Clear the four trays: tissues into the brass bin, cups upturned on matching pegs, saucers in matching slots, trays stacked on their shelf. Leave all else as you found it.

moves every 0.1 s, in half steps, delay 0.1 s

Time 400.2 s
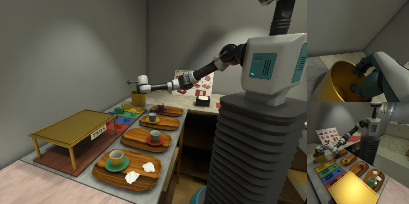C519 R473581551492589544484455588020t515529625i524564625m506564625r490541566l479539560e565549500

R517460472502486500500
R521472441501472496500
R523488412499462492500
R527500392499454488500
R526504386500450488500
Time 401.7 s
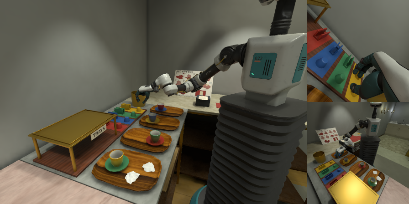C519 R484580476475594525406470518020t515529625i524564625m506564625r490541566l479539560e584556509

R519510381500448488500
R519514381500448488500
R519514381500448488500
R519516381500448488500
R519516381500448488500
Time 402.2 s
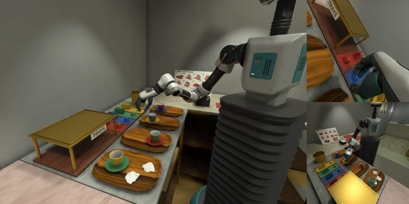C519 R488583446477596515405481474020t515529625i524564625m506564625r490541566l479539560e586573486

R519518381500448488500
R519518381500448488500
R519516379500446488500
R519516383500448488500
R518516383500448488500
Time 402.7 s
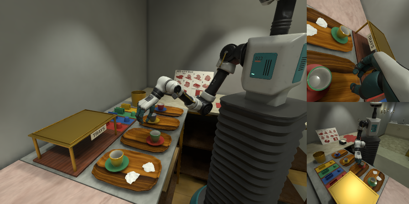C519 R492587416483598506425491435020t515529625i524564625m506564625r490541566l479539560e584580459

R519516381500448488500
R517516381500448488500
R519516381500448488500
R518516383501450490500
R518516385501450490500
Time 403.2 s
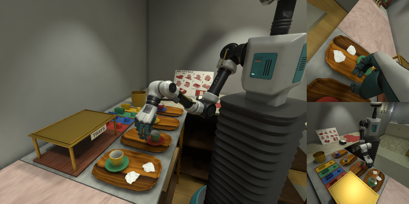C519 R497591386492600501460498408020t515529625i524564625m506564625r490541566l479539560e579575434

R519514391499454490500
R516510415499464492500
R511508444499476494500
R507504473
R505502489500496500500
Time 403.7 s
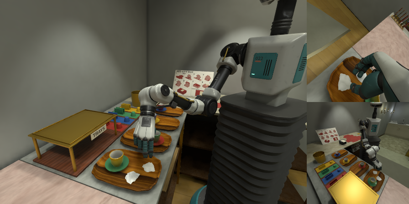C519 R500594365500600500491500400020t515529625i524564625m506564625r490541566l479539560e573565418

hold
R506500499
hold
hold
R504514500t500498500i500502500m500503500
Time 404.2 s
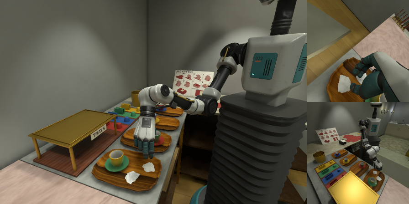C519 R500594365500600500492500400020t515529625i524564625m506564625r490541566l479539560e572564417

R504530501
R506550503m500502500
R506558503
R506556501
R504546500
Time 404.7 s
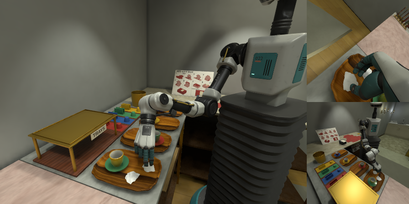C519 R500604365500600500492500400024t515527625i524566625m506567626r490541566l479539560e574566419

R504530498
R504518498
hold
hold
R504506500t500506500i500496500m500495500
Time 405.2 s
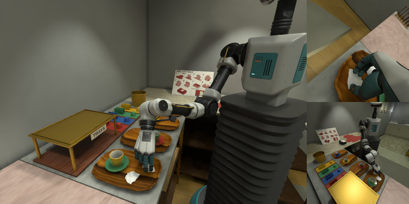C519 R500609365499600500492500400024t515527624i524566625m506567625r490541566l479539560e574567420

R504508500
Ri500496500m500495500
Rt500507499i500496500m500495499
Ri500496500m500495500
Rt500506500i500495500m500495500
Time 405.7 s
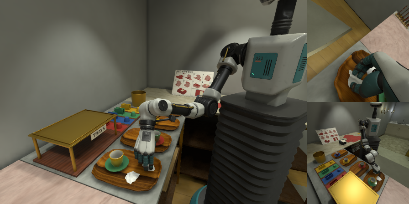C519 R500609365499600500491500400013t515532625i524561625m506559625r490541566l479539560e574567419

Ri500495500m500495500
Rt500506500i500495500m500495500
Rt500507499i500495500m500495500
Rt500507499i500495500m500495500
Rt500507500i500495500m500495500
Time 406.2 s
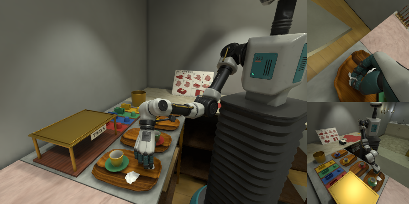C519 R500609365499600500492500400000t515537625i524553626m506552626r490541566l479539560e574567419

Rt500507500i500494499m500496500
Rt500508499m500496499
R508510499t500513496i498494498m500494497
Rt502531488i495487494m498486492r500500498l500500498
Rt505545477i492480490m497479487r500500497
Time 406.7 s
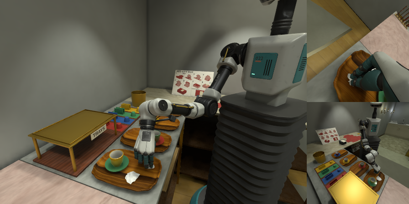C519 R500609365499600500491500400000t515539626i525549625m507550627r490541566l479539559e574567419

Rt506548473i491479489m496478485r500500497l501500497
Rr500500497
Rr500500497l501501497
Rr500500497
Rr500500497l500500498
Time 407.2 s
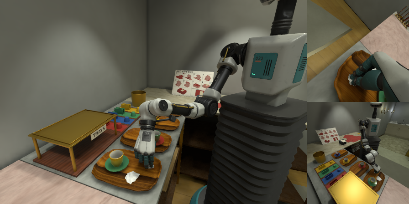C519 R500609365499600500492500400000t515541626i524548625m506549626r490540561l479540555e574567419

Rr500501497l500500498
Rl500500498
Rr500501498l500501498
hold
Rr500501499l500501499
Rl500501499
Rr499501499
hold
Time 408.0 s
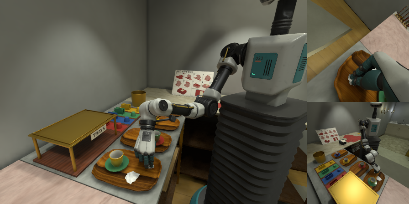C519 R500609365499600500492500400000t515541626i524548625m506549626r490542556l478541551e574567420

hold
hold
Rr500501500
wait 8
R506496499
R506480499
R504448500
R499422504500504500500
R484412518498512502500
R468416534499520504500
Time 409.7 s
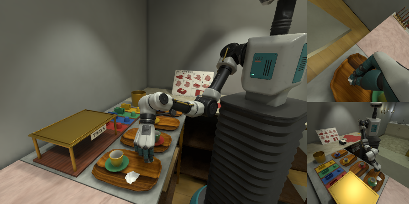C519 R500600366500600500491500400000t515541626i525548625m506549626r490543556l478541551e573566419

R450422551500530504500
R439426560501536506500
R433428563499540506500
R433428563499540506500
R434430565499542506500
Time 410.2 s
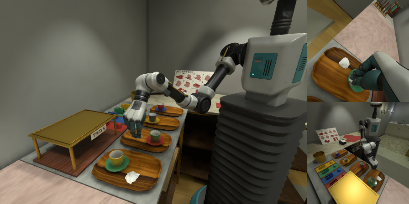C519 R486580378495600500465498406000t515541626i525548625m506549626r490543556l478541551e565563425

R438434568501540506500
R443444576501542506500
R448456583502544504500
R455472594502546502500m497479486
R463482603502546500500
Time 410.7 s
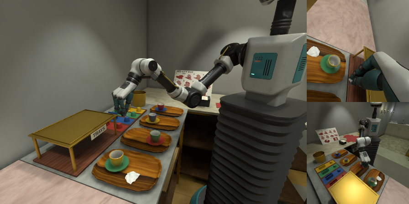C519 R469565397492600502433496426000t516542626i525549625m506548626r490543556l478541551e556557433

R468492611502546500500
R470496613504548500500
R470498615504548498500
R472498614504548498500
R478498616504548500500
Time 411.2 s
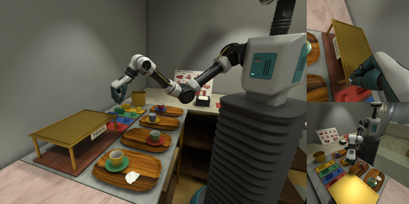C519 R460562425495600506409498459000t516542626i525549625m506547626r490543556l478541551e552556448

R484500615504548501500
R490500616504546503500
R497500617505546505500
R501498619505546505500
R503500619507546505500
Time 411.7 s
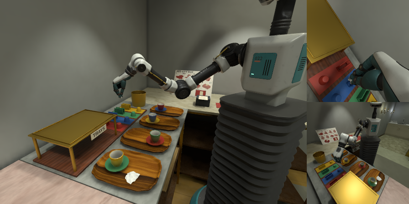C519 R455562455497599511400497499000t516542626i525549625m506547626r490543556l478541551e551554465

R503500619507546505500
R505500618507548505500
R511500620507548507500
R517502619507546509500
R523502618509546511500
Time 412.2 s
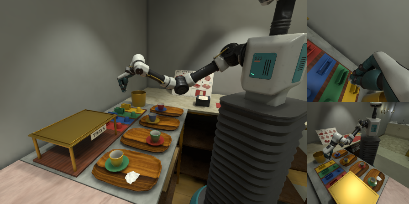C519 R454562486498599516408491539000t517543626i525549625m506547625r490543556l478541551e553550480

R527502618510548513500
R533502617510548515500
R535504619512548515500
R539508614512548517500
R542516612512548519500
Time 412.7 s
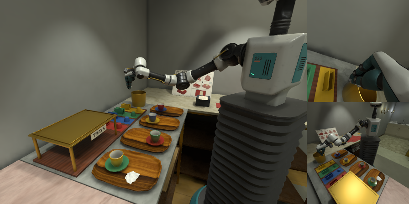C519 R460563516495597526433478571000t517543626i525549625m506547625r490543556l478541551e558546495

R550524609515548520500
R555530604517548522500
R556538594515544522500
R550542580515538520500
R537552554510526513500
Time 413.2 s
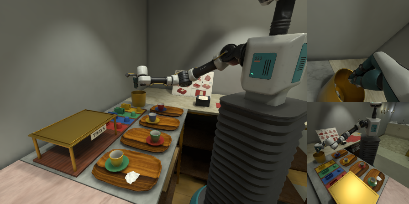C519 R469570543492592540471460587000t517543626i525549625m506547625r490543556l478541551e565545504

R526558527505514507500
R515546508502506504500
R512528502
R510512501
hold
